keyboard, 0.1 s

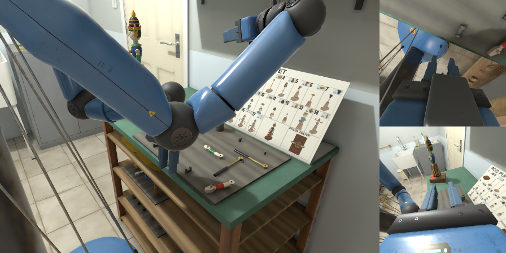R 116 95 714, -44 27 86, 89 -1 46, 29. L -67 464 642, -8 99 -10, 77 0 -64, 29. Base. Camera 520, 0 45 89, 100 0 0

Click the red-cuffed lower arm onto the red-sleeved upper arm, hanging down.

L> d1 r1 w1 e4 l1
